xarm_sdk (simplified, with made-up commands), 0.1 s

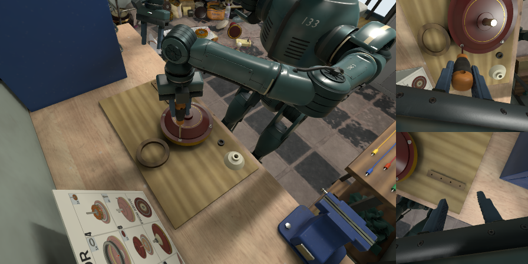R 447 -333 193, 28 20 -94, 57 -82 0, 54. L 542 26 209, 0 2 -100, -92 39 1, 30. Base. Camera 750 355 667, -38 -43 -82, -82 57 8
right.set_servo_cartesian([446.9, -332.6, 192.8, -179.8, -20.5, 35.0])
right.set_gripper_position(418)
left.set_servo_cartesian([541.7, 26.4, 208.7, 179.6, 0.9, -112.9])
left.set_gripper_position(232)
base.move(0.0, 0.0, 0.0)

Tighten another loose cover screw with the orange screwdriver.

left.set_servo_cartesian([542.1, 27.3, 204.7, 179.6, 0.9, -122.9])
left.set_gripper_position(146)
base.move(0.1, -0.1, 0.0)
